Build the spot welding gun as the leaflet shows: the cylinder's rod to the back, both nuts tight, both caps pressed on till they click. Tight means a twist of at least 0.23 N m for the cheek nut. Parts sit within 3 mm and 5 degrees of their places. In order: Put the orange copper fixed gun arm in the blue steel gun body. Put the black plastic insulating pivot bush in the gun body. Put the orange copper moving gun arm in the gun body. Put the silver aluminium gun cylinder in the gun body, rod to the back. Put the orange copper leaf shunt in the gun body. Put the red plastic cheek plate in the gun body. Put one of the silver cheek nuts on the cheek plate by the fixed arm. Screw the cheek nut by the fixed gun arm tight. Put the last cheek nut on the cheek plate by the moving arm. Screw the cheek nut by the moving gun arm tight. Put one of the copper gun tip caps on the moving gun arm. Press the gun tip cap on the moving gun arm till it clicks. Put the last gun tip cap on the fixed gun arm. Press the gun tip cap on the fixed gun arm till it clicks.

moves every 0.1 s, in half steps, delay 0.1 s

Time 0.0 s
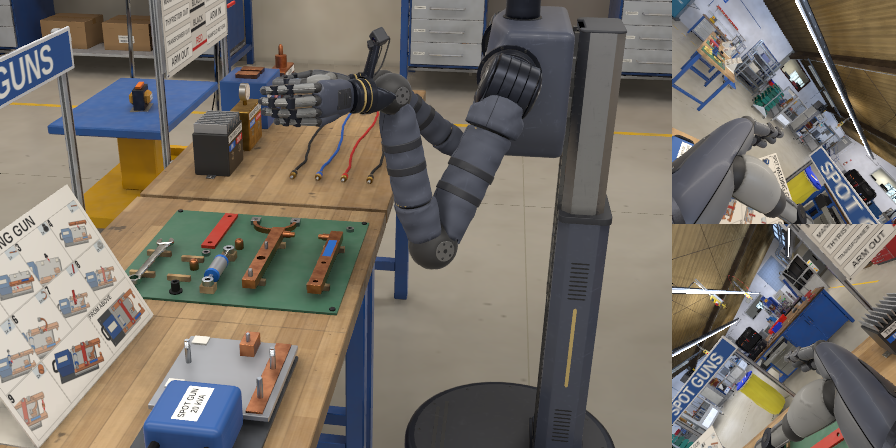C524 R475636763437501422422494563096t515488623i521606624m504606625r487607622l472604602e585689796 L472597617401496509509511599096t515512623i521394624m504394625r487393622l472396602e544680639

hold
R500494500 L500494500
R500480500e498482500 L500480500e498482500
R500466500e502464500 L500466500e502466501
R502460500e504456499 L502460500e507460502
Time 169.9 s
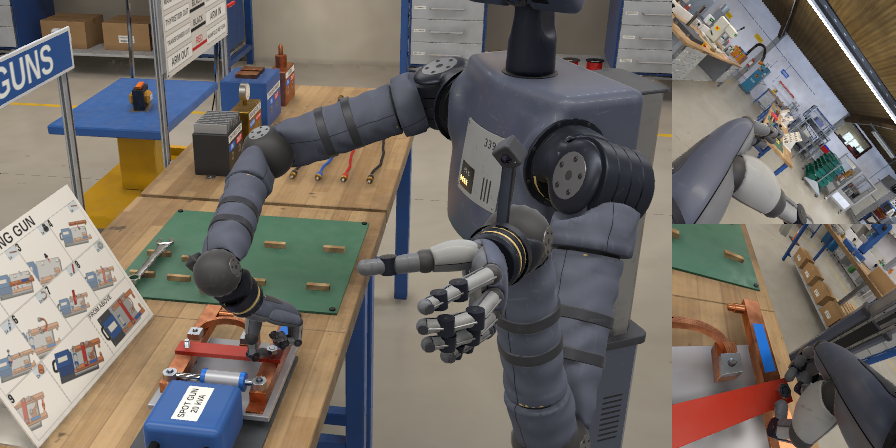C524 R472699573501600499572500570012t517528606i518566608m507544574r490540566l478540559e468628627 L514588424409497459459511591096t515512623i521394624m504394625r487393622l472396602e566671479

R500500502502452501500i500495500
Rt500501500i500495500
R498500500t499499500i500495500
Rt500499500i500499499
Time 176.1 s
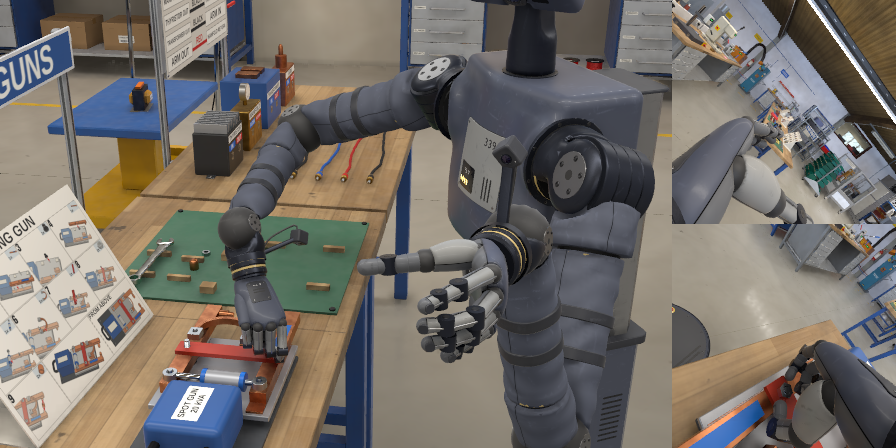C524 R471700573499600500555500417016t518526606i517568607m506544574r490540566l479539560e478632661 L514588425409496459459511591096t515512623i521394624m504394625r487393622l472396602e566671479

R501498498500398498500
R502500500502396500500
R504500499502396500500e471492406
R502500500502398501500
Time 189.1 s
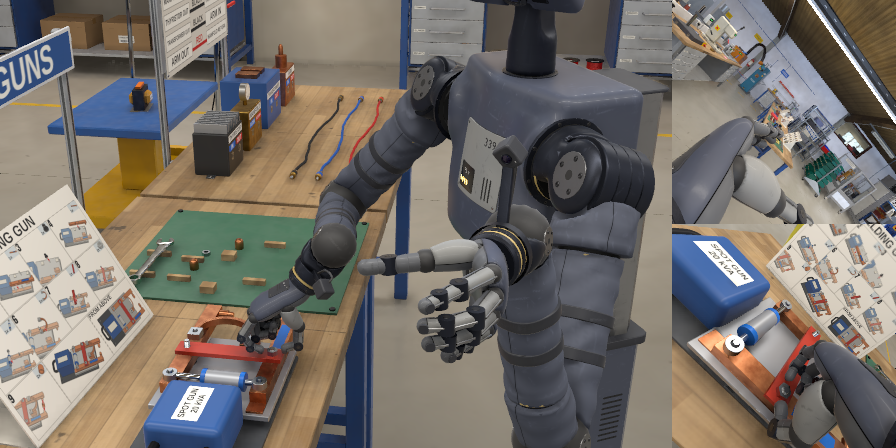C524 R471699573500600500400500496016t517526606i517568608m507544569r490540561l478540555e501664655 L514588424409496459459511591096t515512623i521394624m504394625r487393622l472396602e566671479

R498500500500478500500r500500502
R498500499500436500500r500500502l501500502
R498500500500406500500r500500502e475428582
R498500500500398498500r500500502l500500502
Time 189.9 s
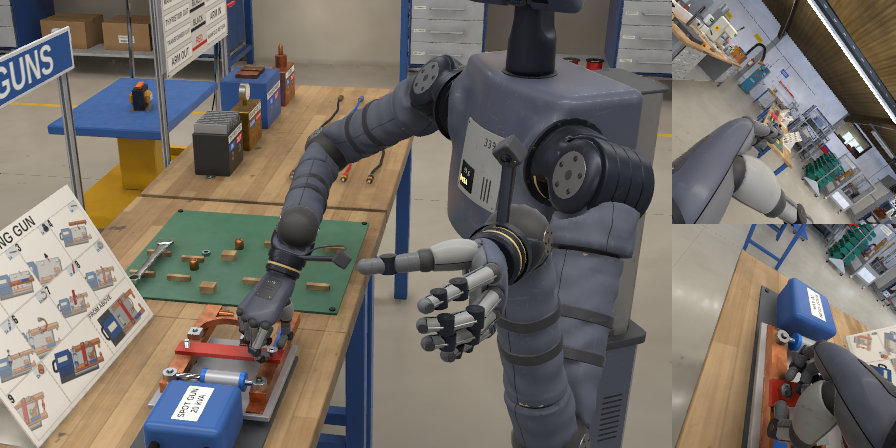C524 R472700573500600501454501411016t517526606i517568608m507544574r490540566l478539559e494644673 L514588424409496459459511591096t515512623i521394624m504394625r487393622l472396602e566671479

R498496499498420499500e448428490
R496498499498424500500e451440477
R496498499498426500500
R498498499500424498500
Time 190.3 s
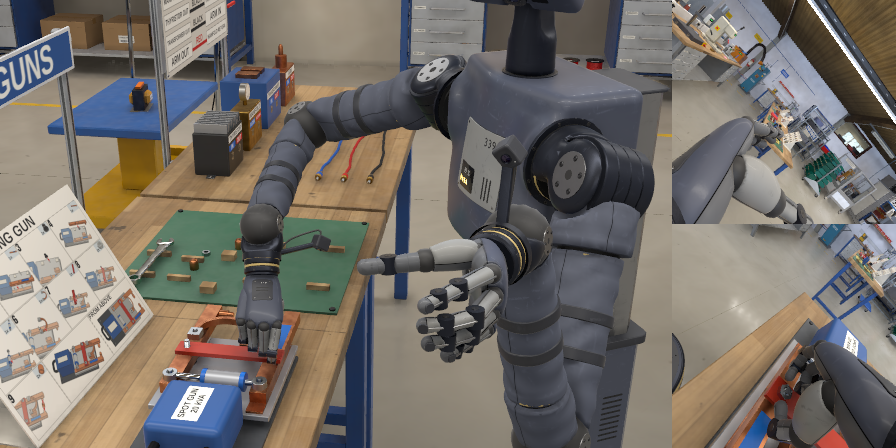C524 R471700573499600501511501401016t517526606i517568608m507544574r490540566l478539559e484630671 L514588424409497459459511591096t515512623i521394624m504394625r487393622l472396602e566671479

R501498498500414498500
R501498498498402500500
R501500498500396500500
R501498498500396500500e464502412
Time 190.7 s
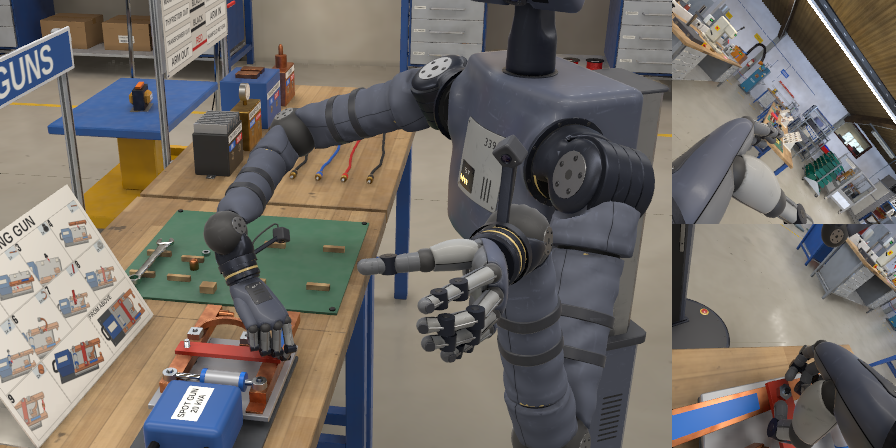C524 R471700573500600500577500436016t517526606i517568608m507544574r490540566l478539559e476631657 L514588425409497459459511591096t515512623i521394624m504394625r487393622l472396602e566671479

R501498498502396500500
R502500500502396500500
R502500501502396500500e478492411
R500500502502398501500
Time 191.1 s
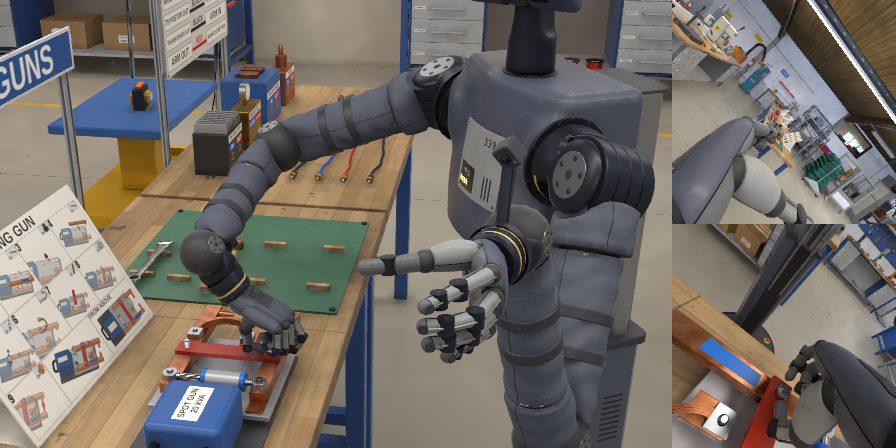C524 R472700572501600499600499498016t517526606i517568608m507544574r490540566l478539559e471631642 L514588424409497459459511591096t515512623i521394624m504394625r487393622l472396602e566671479

R500500502500398502500
R500500502500396502500t501503500i501497500e490484434
R500500502502396501500t501505500i501495500e489468437
R499500502503402503500e489458445
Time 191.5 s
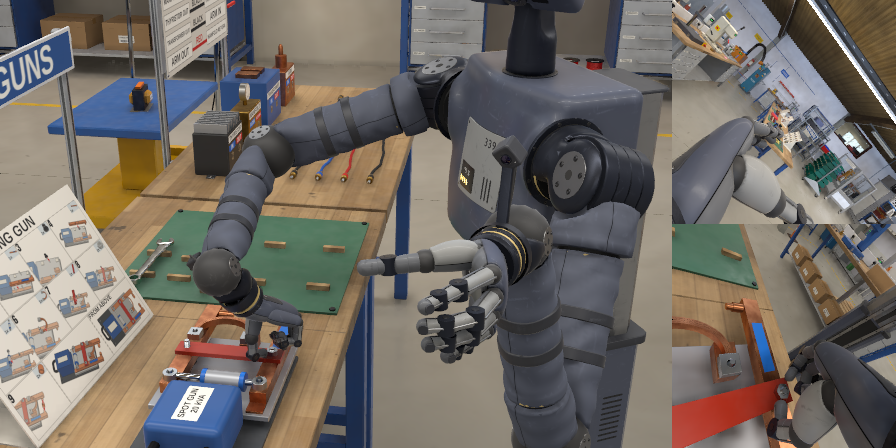C524 R472700573501600499573500568014t517527606i518567608m507544574r490540566l478539559e468628627 L514588424409497459459511591096t515512623i521394624m504394625r487393622l472396602e566671479

R498500500500436502500i500495500
R500500500500476500500t500502500i500495500
Ri500495500
Rt500502500i500500499
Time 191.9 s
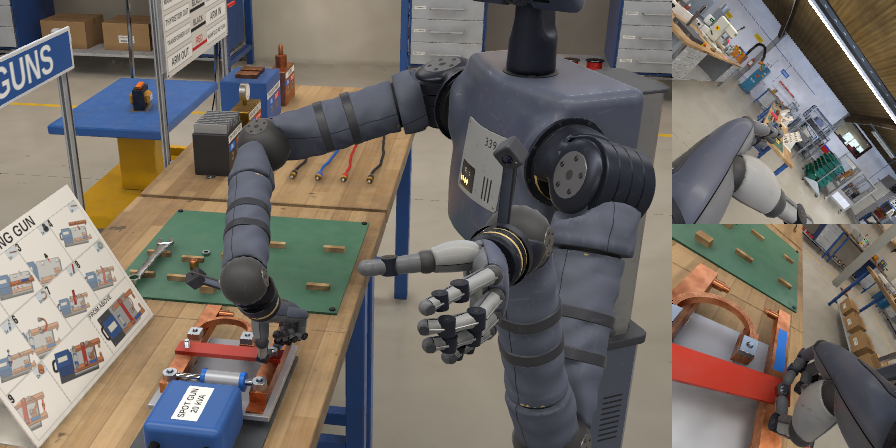C524 R472700573501600500542500591006t518531607i518561608m507544574r490540566l478539559e467623620 L514588424409496459459511591096t515512623i521394624m504394625r487393622l472396602e566671479

Rt500500499i500498499
Rt501508496i502491495m500500498r500500498l501500499
Rt502514493i503485492m500500497r500500497l501500497
Rt502516492i504482490m500500497
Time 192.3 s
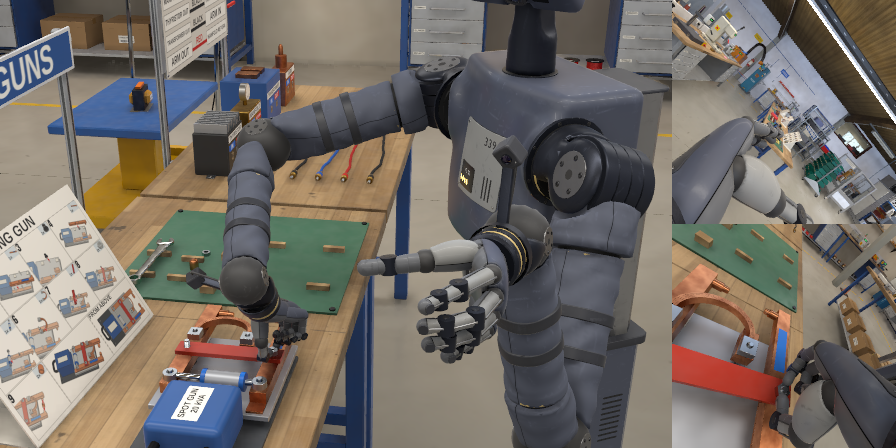C524 R472700573501600500542500591005t518532606i518560608m507544572r490540564l479539558e467623620 L514588424409496459459511591096t515512623i521394624m504394625r487393622l472396602e566671479

Rt502517491i504482489m500500497r500500497
R500500500500504500500i504481489m500500497r500500497l500500498
R500500500500536500500m500500497l500501498
R500502498500574500500t502517490i504481488m500500497r500500497l500501498e502514524
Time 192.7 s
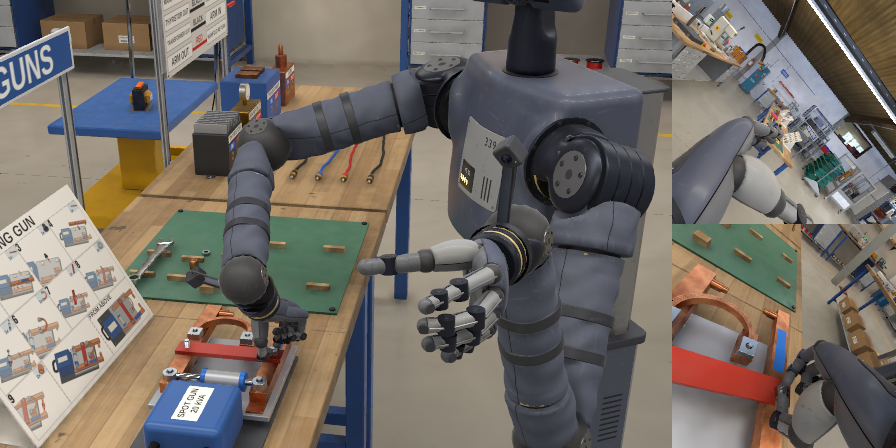C524 R472699573500600500546500589005t518533606i518560609m507544569r490540561l479539555e467623620 L514588424409496459459511591096t515512623i521394624m504394625r487393622l472396602e566671479

R498502499500594500500
R498502499500598500500m500500497r500501497l500501498
R498502500500598500500
R498502500500598500500m500500497l500501498
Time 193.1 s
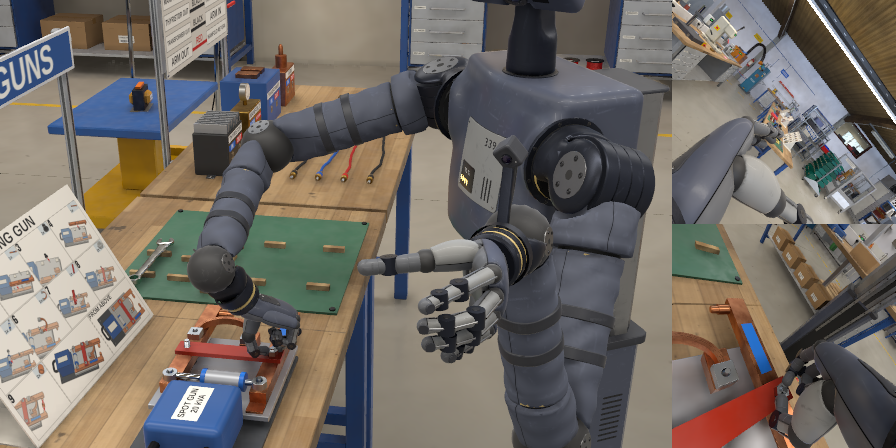C524 R472699572500600500592500539005t518532607i519560609m507544566r490540558l478541553e468626628 L514588424409496459459511591096t515512623i521394624m504394625r487393622l472396602e566671479

R498502500500598500500m500501498r500501498l500501498
R499502502500598500500
R499502502500598500500e523502587
R499502502498598500500r499502499
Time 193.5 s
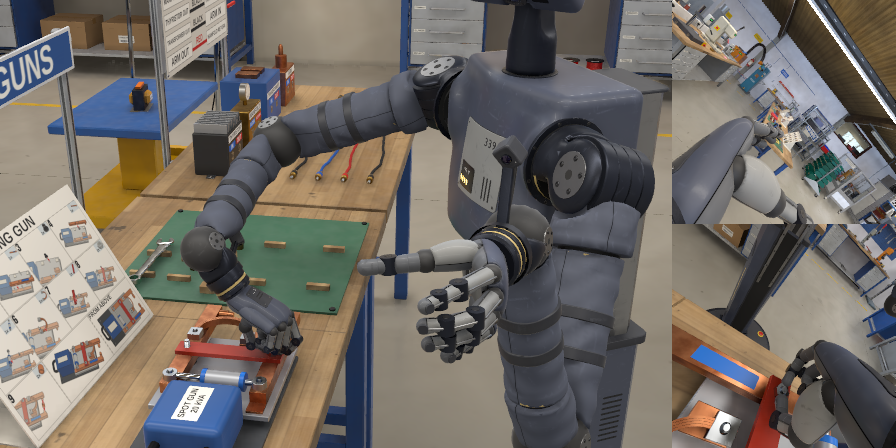C524 R471699572500600501591500460005t518532607i519560609m507545563r490542556l478542551e472629649 L514588424409496459459511591096t515512623i521394624m504394625r487393622l472396602e566671479

R501502504498598500500
R501502504498598500500e531488577
R501502504500590498500
R503502503500580498500
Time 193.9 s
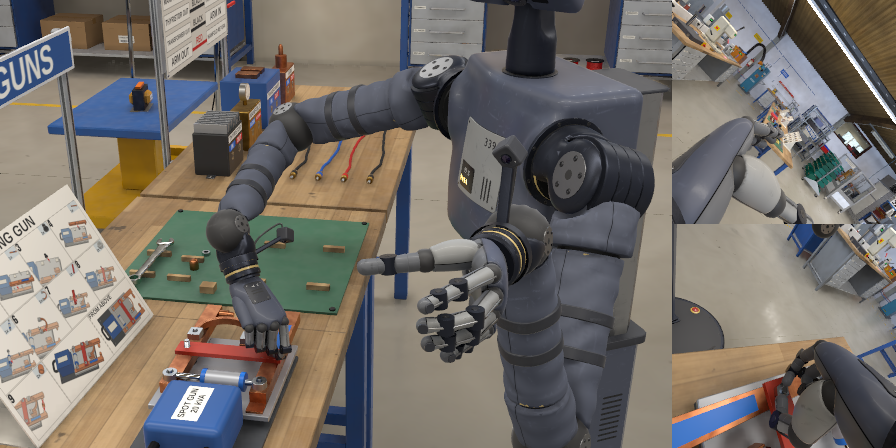C524 R471699572500600500550500413005t518532607i519560609m507545563r490543555l478542551e477628662 L514588424409496459459511591096t515512623i521394624m504394625r487393622l472396602e566671479

R503502503500576500500
R505502503500574500500e536526539
R506502501498574500500e551560533
R504502501500570500500e553568522
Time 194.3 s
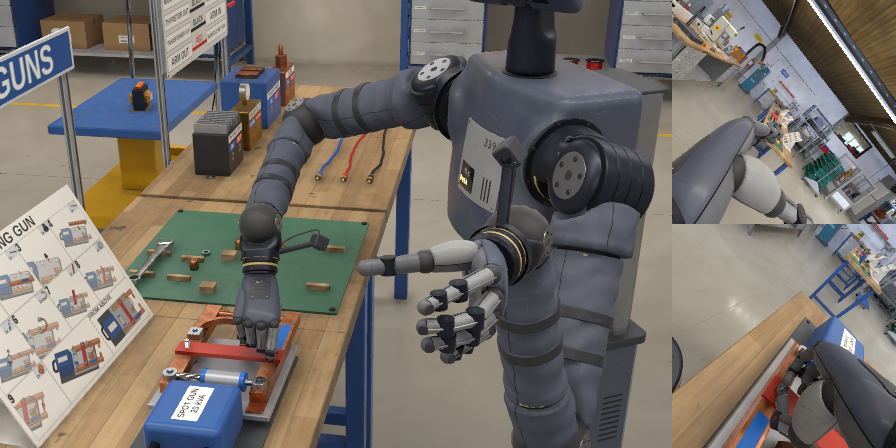C524 R471699573500600500495500400005t517532607i519560609m507545563r490543555l478542551e483629671 L514588424409497459459511591096t515512623i521394624m504394625r487393622l472396602e566671479

R504502501500562500500
R504502501500558502500
R504502501500558502500
R504502499500558500500
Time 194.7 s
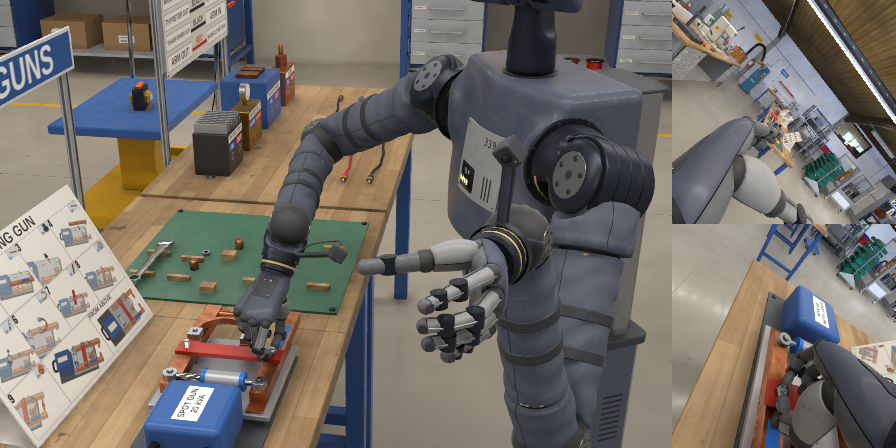C524 R471699573500600500447500415005t516533607i519560609m507545563r490543555l478542551e493642674 L514588424409496459459511591096t515512623i521394624m504394625r487393622l472396602e566671479

R504500499500556500500
R502502500500556500500
R502502500500558500500
R504502499500542502500
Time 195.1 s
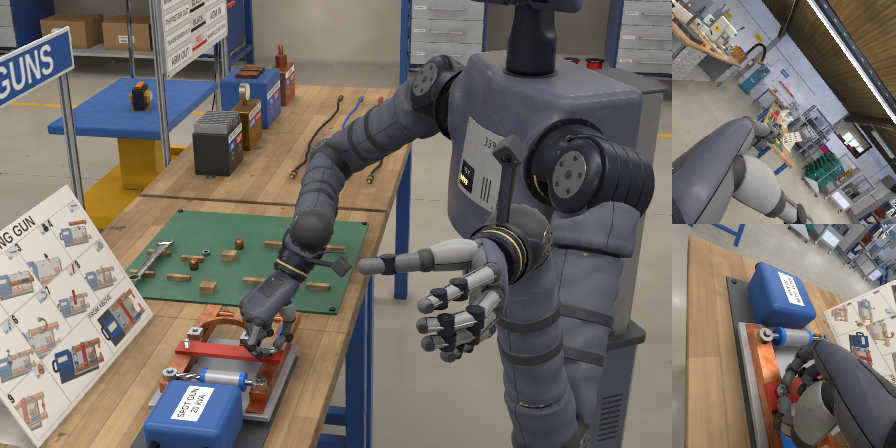C524 R471699573500600499420500440006t514532607i519560609m507545563r490543555l478542551e496649670 L514588425409496459459511591096t515512623i521394624m504394625r487393622l472396602e566671479

Rt507518489m500500499
R503502497502504500500
hold
hold
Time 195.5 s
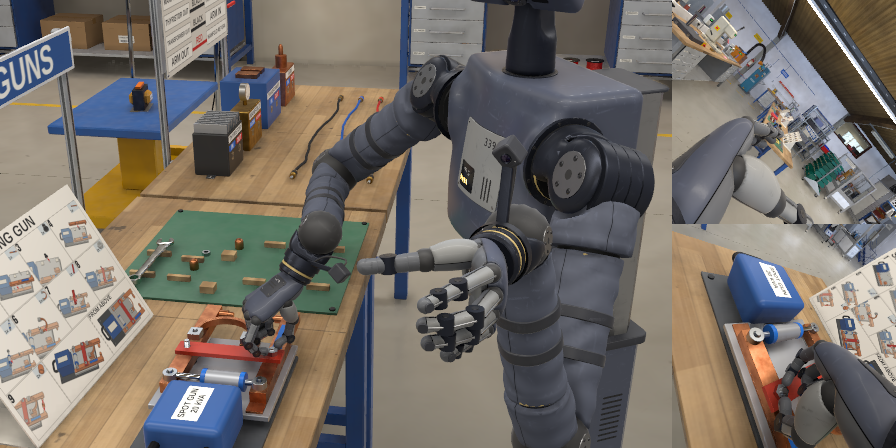C524 R471699574500600500413500451006t513532607i519560609m507545562r490543555l478542551e497653667 L514588425409496459459511591096t515512623i521394624m504394625r487393622l472396602e566671479

Rt508517490i503483488
Rt504508496i501491495
Rt500499500i500500501
Rt500498500i500502500
Rt500496501i500503500
Rt500495501i500505500
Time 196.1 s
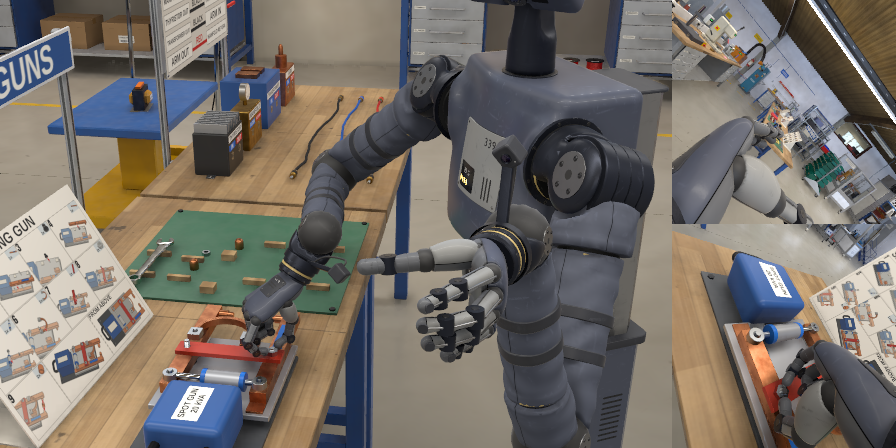C524 R471699573500600500413500451008t513531607i518561609m507545562r490543555l478542551e497653667 L514588424409497459459511591096t515512623i521394624m504394625r487393622l472396602e566671479

Rt501493501i499508499m500499504r500499502l500499501
Rt503497499i499506499m500498507r500498506l501498505
Ri499503499m500499509r500498504l500498504
Rt503501498r500499507l501498504
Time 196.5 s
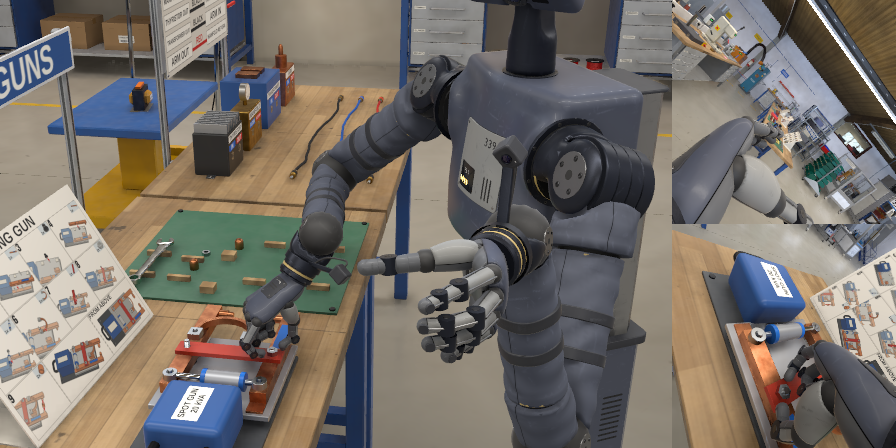C524 R471699573500600500413500451017t514525608i518568608m507544566r490542558l478541552e497653667 L514588424409496459459511591096t515512623i521394624m504394625r487393622l472396602e566671479

Rt502501499m499501505l501499504
R500500500500480500500r500499505l501499504
R500500500500450500500t501502500i500498500m500500502l500500503
R498500500500434500500t501504500i501495500l500500502
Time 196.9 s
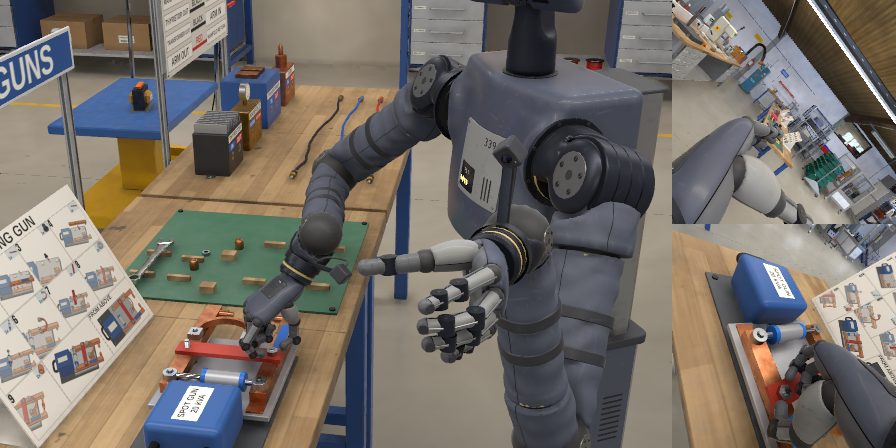C524 R471700573500600500419500442016t517526606i517569608m506544573r490540565l479539558e496650670 L514588424409496459459511591096t515512623i521394624m504394625r487393622l472396602e566671479

R498500500500430500500
R498500500498450500500t500503500i500495500
R498500500498478499500t500502500i500495500
R502500500t500502500i500495500
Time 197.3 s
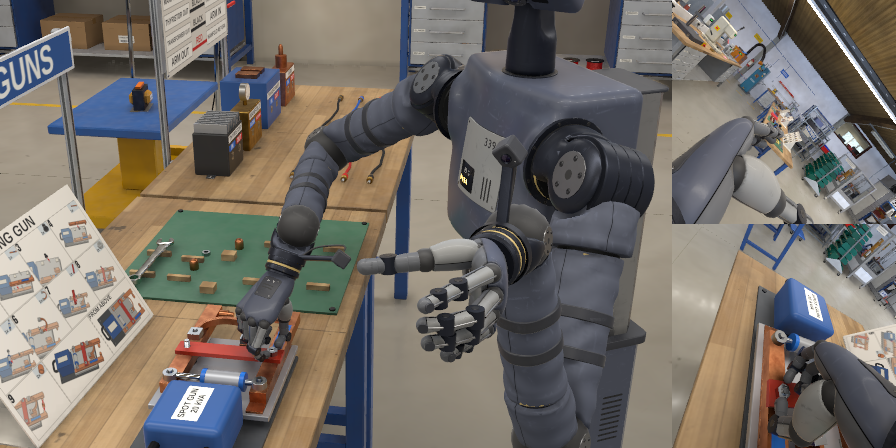C524 R471700573499600500449500414009t517530606i518563608m507544574r490540566l478539560e493642674 L514588424409496459459511591096t515512623i521394624m504394625r487393622l472396602e566671479

R500498500500500500500t500502500i501495500
Rt500501500
Rt500503498i501495497m500500499l500500499
Rt501511495i502489493m500500497r500500497l501500498
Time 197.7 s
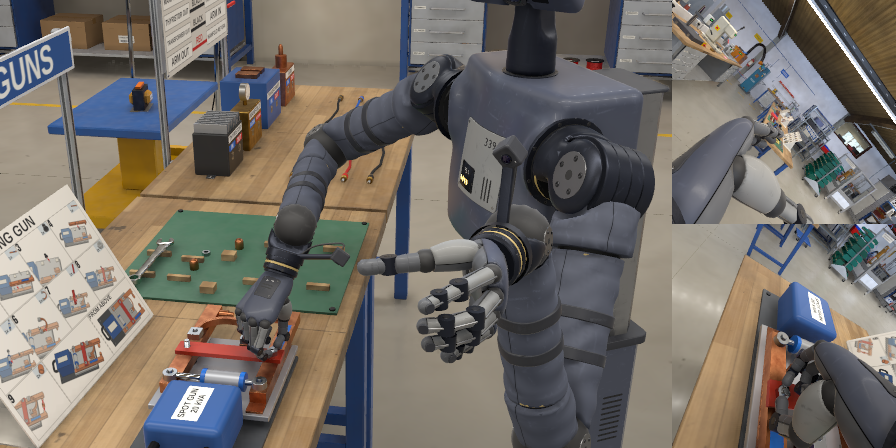C524 R471699573500600500450500414006t517531607i518559609m507543574r490540566l478539560e493642674 L514588424409496459459511591096t515512623i521394624m504394625r487393622l472396602e566671479

Rt502517491i503484489l501500497
Rt502517491i503483489m500500497r500500497
Rt502519490i504481488m500500497r500500497l501501497
R502500500500508500500m500500497r500500497e500500498
R502500500500522500500m500500497l501501498e503510495
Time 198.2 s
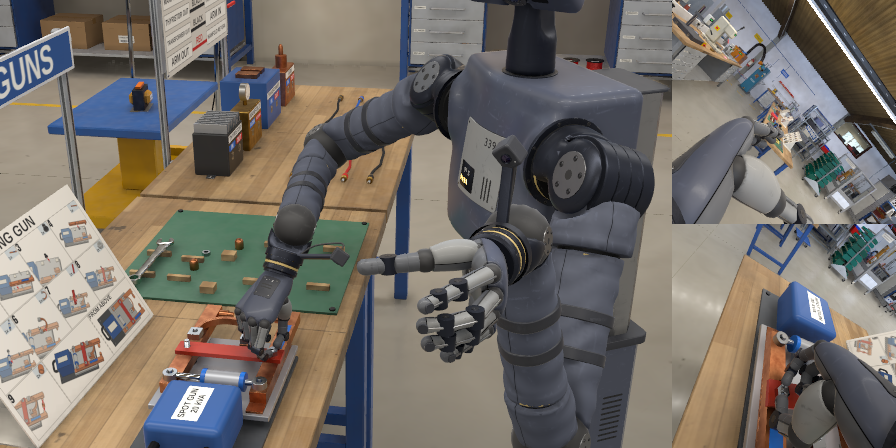C524 R471699573500600500449500414005t518532607i519559609m507544569r490540562l479539556e493642674 L514588424409496459459511591096t515512623i521394624m504394625r487393622l472396602e566671479

R500500502500530500500m500500497r500501497l500500498
R499502502500530500500
R499502502500522500500t504518489m500500497r500501497l500500498
hold
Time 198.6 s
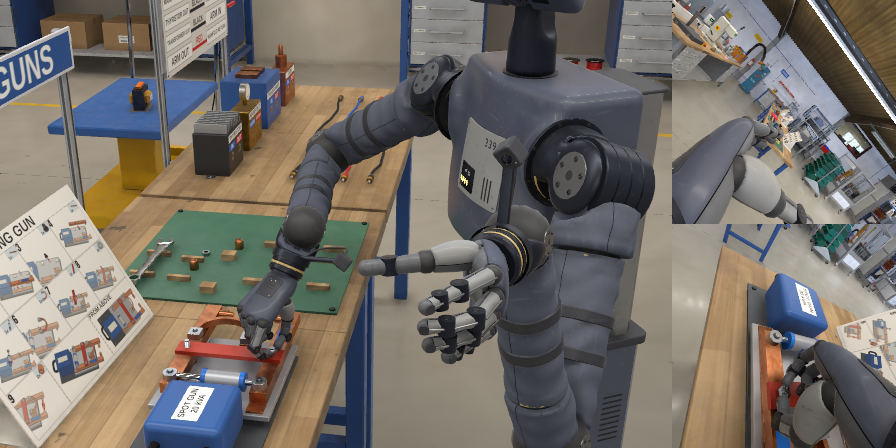C524 R471699573500600500435500424005t516532607i518560609m507544566r490540559l479540554e495645672 L514588424409496459459510591096t515512623i521394624m504394625r487393622l472396602e566671479

hold
R499502502500512500500m500501498r500501499l500501499
R500502502500524500500
R500502502502530500500
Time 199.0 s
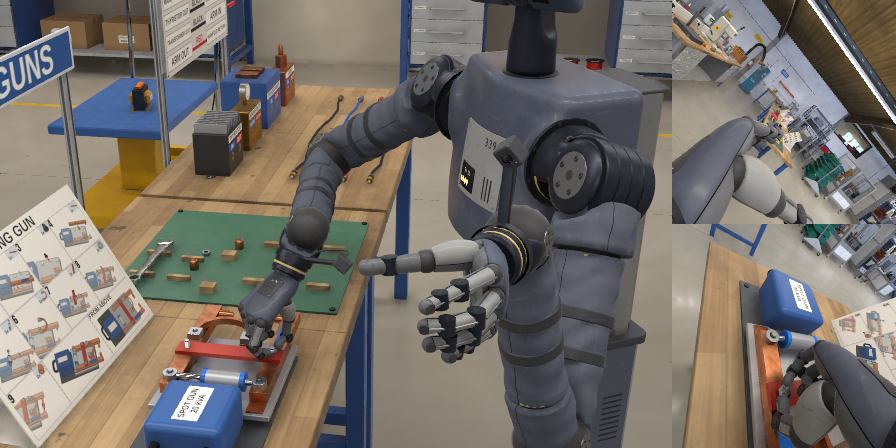C524 R471699573500600499430499429005t516532607i518560609m507544564r490541557l479540552e495647672 L514588424409496459459511591096t515512623i521394624m504394625r487393622l472396602e566671479

R499502502502528500500r500501499l500501499
R499502502500518500500
R499502502500508500500
hold
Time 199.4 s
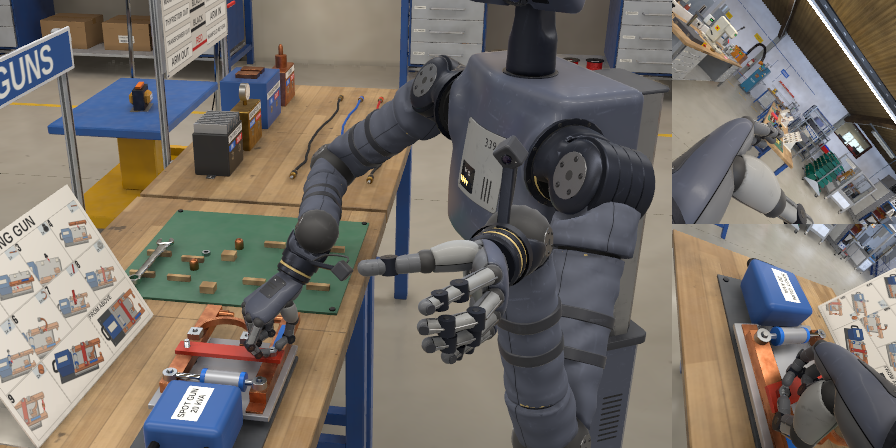C524 R471699573500600500418499443005t515532607i518560609m507545563r490542556l478542551e497651669 L514588424409496459459510591096t515512623i521394624m504394625r487393622l472396602e566671479

hold
R499502504500520500500
R499502504500536500500
R499502504500530500500
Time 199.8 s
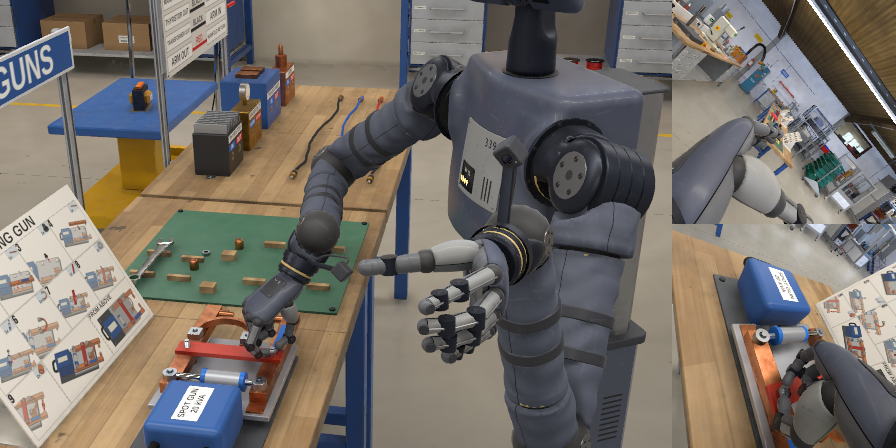C524 R471699573500600499415499447005t515532607i518560609m507545563r490542556l478542551e497653668 L514588424409496459459511591096t515512623i521394624m504394625r487393622l472396602e566671479

R499502504t508518489i504480486r499501500
hold
hold
Rt504510495i501489494
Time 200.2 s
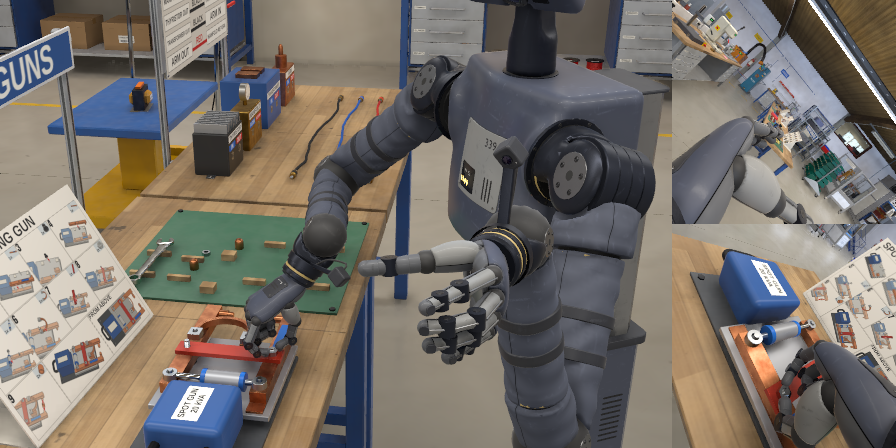C524 R471699573499600499409499458005t513532607i519560610m507545563r490543556l478542551e498656665 L514588424409496459459510591096t515512623i521394624m504394625r487393622l472396602e566671479

Rt499500500i499500500r501499500
Rt499498500i499502500
Rt500497500i500503500
Rt500495502i500504500
Rt501493501i500508499m500499503r500499502l500499501
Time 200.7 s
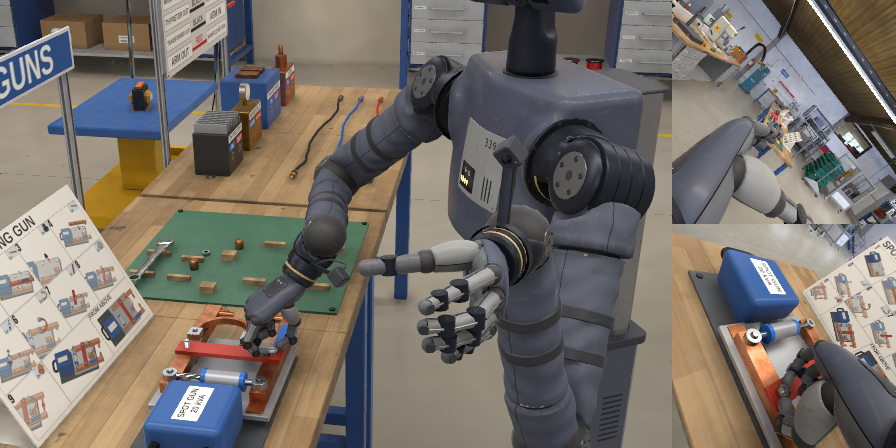C524 R471699573500600500409499459008t513531607i518562610m507545563r491542556l478542551e498656665 L514588424409496459459511591096t515512623i521394624m504394625r487393622l472396602e566671479

Rt502496500i499506499m500499506r500497503l501497503
Rt503498498i499503498r499499506l501498505
Rt503500499m500500506
Rm500500506r500500504l500500502
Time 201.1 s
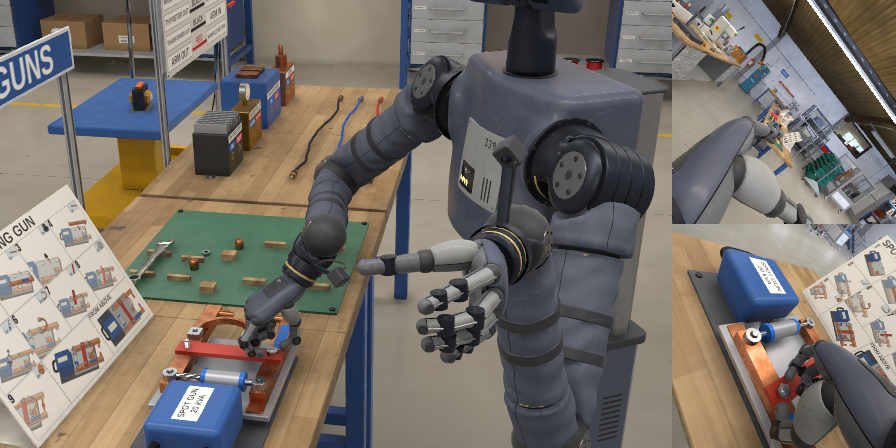C524 R471700573500600500409499459016t514525607i517569608m507543568r491540559l479539554e498656665 L514588424409496459459511591096t515512623i521394624m504394625r487393622l472396602e566671479

R500500500500482500500t502505500i500495500r500500505l500500504
R500500498502450500500r500500504
R498500500500446500500i501495500e482452535
R499498502498470500500i501495500
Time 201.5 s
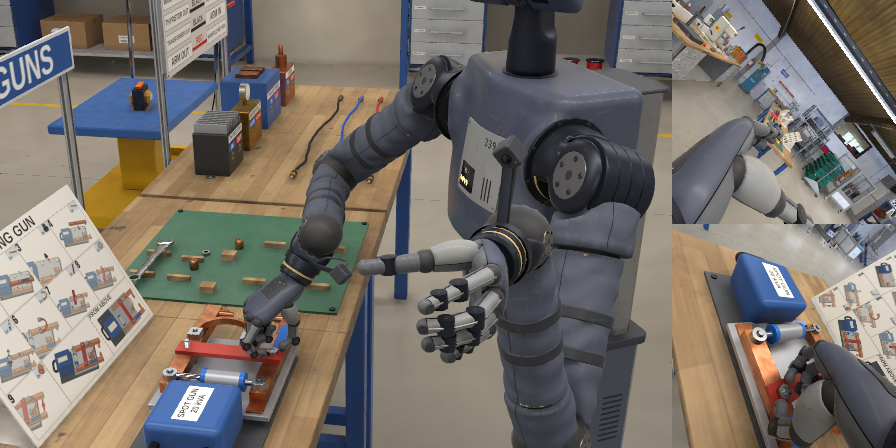C524 R471700573500600500417500444011t517528607i517565608m507543573r490540566l479539558e497652668 L514588424409496459459511591096t515512623i521394624m504394625r487393622l472396602e566671479

Rt500501500i500495500
R502500500t500502500i500495500
Rt500503500i500499500
Rt500504500i500500499
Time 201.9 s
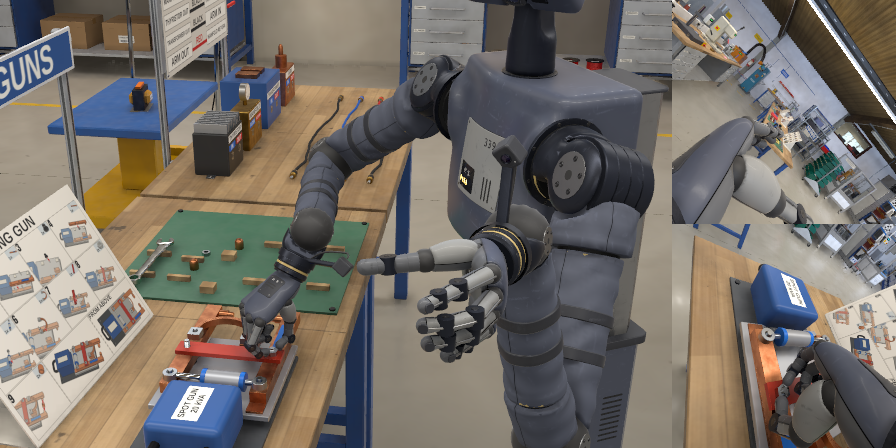C524 R471699573499600500425499433006t517531607i518560608m507543574r490540566l479539559e496648671 L514588424409496459459511591096t515512623i521394624m504394625r487393622l472396602e566671479

Rt501502498i501496498r500500499
Rt501509495i502489494m500500498r500500497l500500498
Rt502515491i504482490m500500497l501500497
Rt502517491i504481489m500500497r500500497
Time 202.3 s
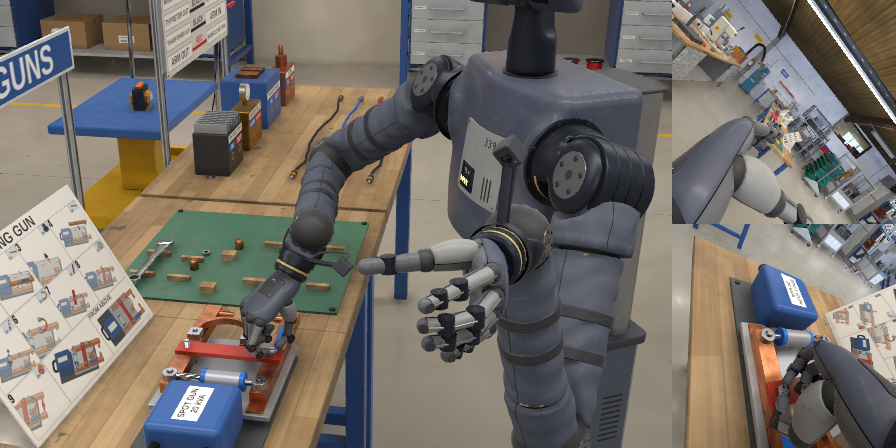C524 R471699573499600499425499434005t518532606i518560608m507543573r490540565l478539559e496648671 L514588424409496459459511591096t515512623i521394624m504394625r487393622l472396602e566671479

R500500500500506500500m500500497r500500497l501501497
R500502502500518500500t502518490i504481488m500500497r500500497
R500502502502528500500m500500497r500500497l500500498
R500502502502532500500m500500497r500500497l500500498
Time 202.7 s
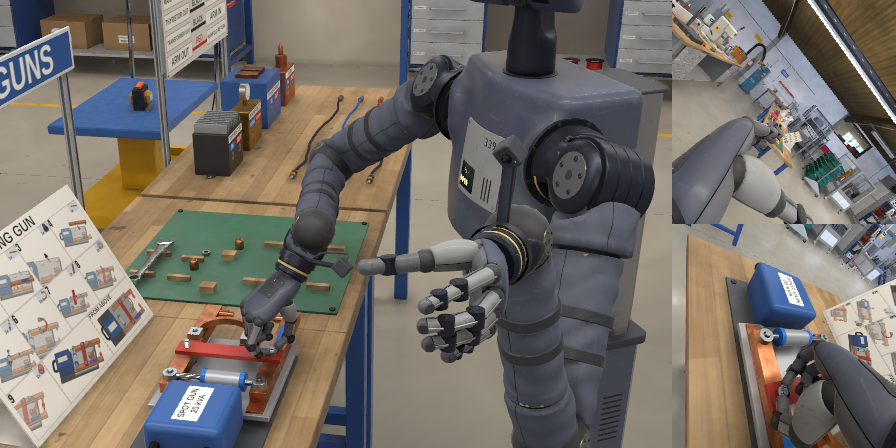C524 R471699573499600499422499438005t517532607i518560609m507544569r490540561l479540555e496650670 L514588424409496459459511591096t515512623i521394624m504394625r487393622l472396602e566671479

R500502502500524500500
R500502502500512500500m500500497r500501497l500501498
hold
hold
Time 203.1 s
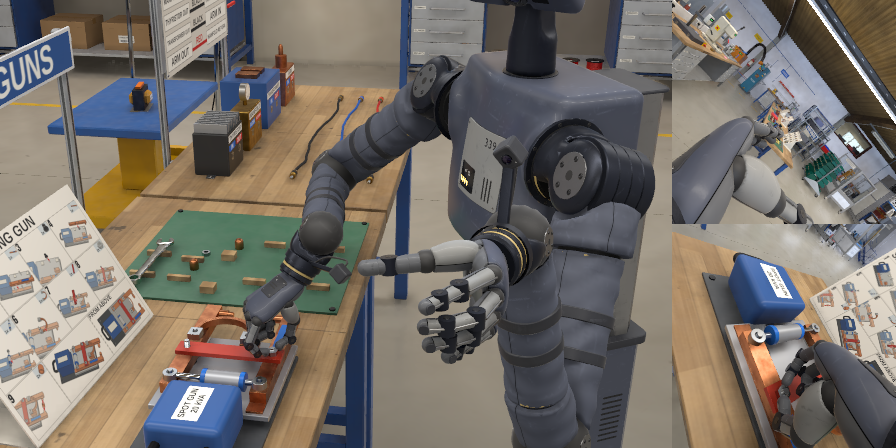C524 R471699573500600500413500451005t515532607i519560609m507544566r490540558l479540553e497653667 L514588424409496459459511591096t515512623i521394624m504394625r487393622l472396602e566671479

Rt504514493i502485491m500501499
Rt502505498i501494498m500501500
Rt499499500i499501500m500500501r500500501
Rt499497500i497503500
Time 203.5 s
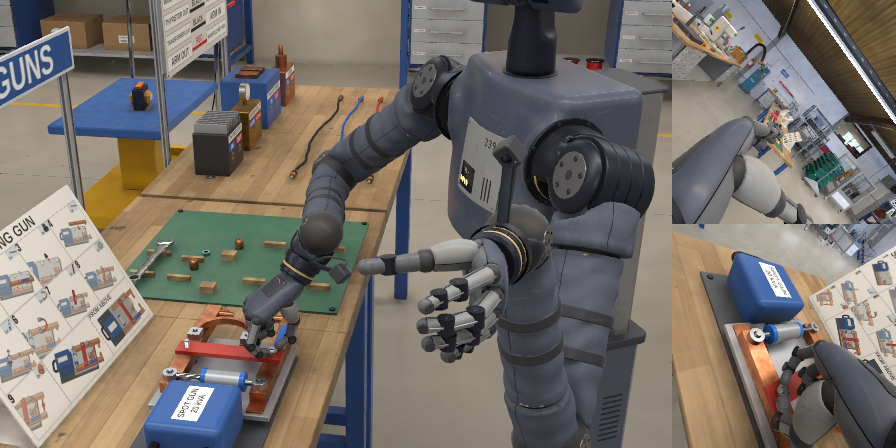C524 R471699573500600500413500452005t515532607i520560609m507544565r490541557l478541552e497654667 L514588424409496459459511591096t515512623i521394624m504394625r487393622l472396602e566671479

Rt499496500i498504500
Rt499495502i499505500
Rt501495500i499507499m500499504r500500502l500499502
R500500500t502497499i499505499m500500506l500498505
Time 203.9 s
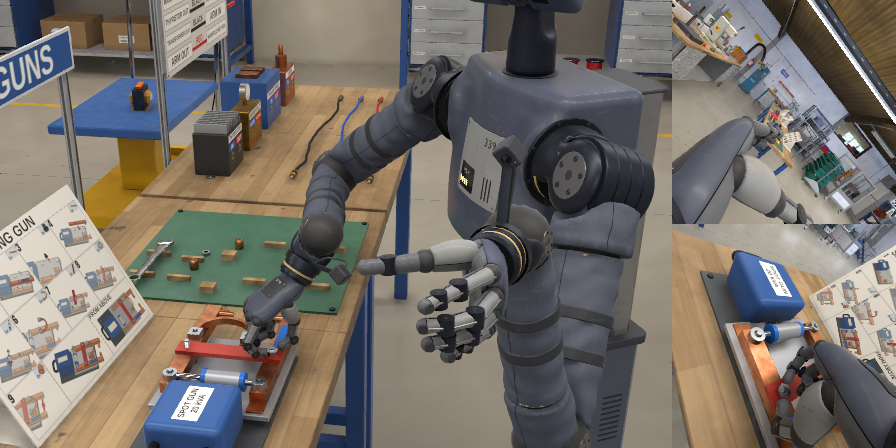C524 R471699573500600500412500452013t514527608i518566609m507544566r490541558l478541552e497654667 L514588424409496459459511591096t515512623i521394624m504394625r487393622l472396602e566671479

Rm500500506r500499506l500499505
Ri499500500m499500505
R500498500t501500500r500500504l500501503
R500494500r500500502l501500502
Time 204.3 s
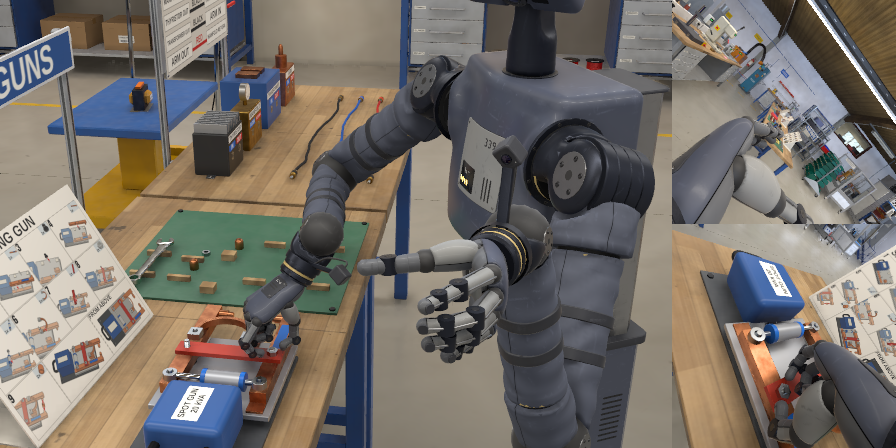C524 R471699573500600500412500452015t516526606i517568608m506543573r490540564l478540558e497654667 L514588424409496459459511591096t515512623i521394624m504394625r487393622l472396602e566671479

R500490500r500500502
R500482500
R500472500m500501501l500500501
R500466500
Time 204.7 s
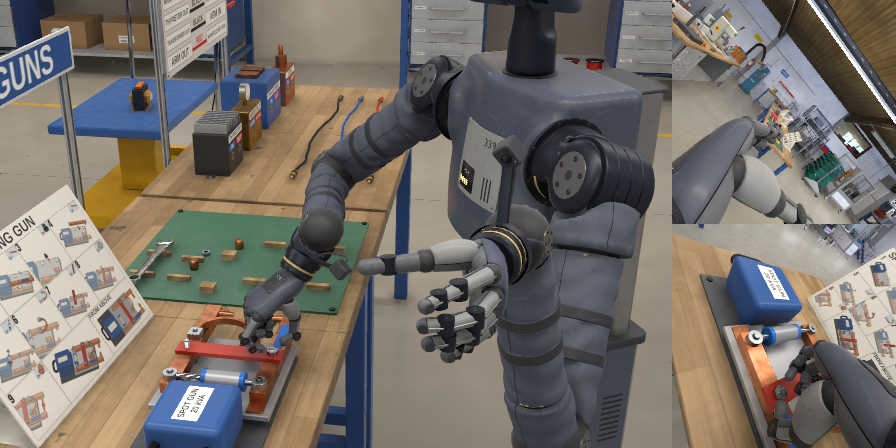C524 R471696573500600500412500452015t517526606i517568608m506543574r490540566l479539559e496653667 L514588424409496459459511591096t515512623i521394624m504394625r487393622l472396602e566671479

R500468500
R500474500
R500482500
R500490500
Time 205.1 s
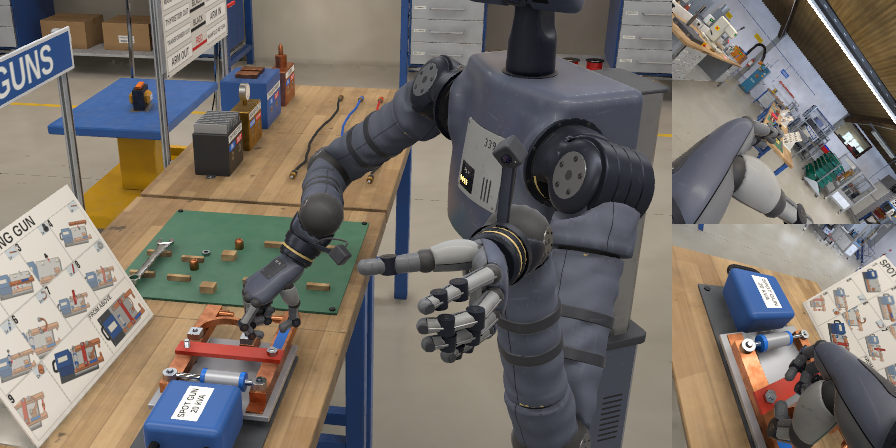C524 R471690573500600500412500452016t517526606i517568608m506544574r490540566l479539560e495652666 L514588424409496459459511591096t515512623i521394624m504394625r487393622l472396602e566671479

hold
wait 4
R500502502
hold
hold
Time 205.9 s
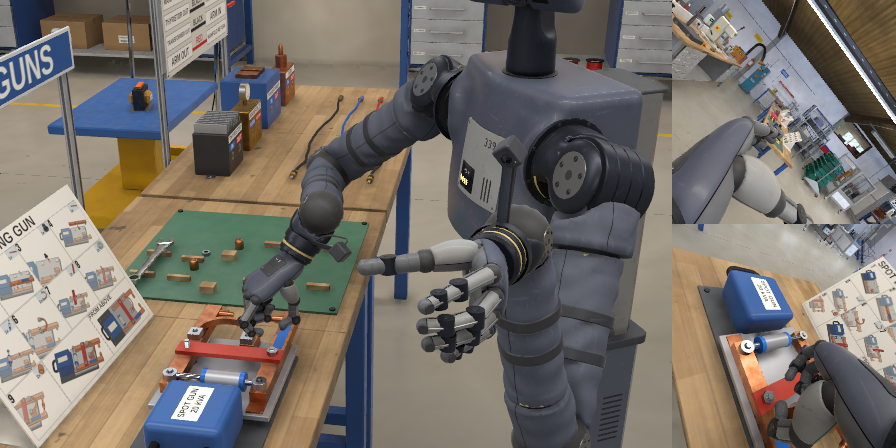C524 R471690573500600500412500452016t517526606i517568608m506544574r490540566l479539560e495651666 L514588424409496459459511591096t515512623i521394624m504394625r487393622l472396602e566671479

hold
Re508508498
Re529532493
R500500498e548552484
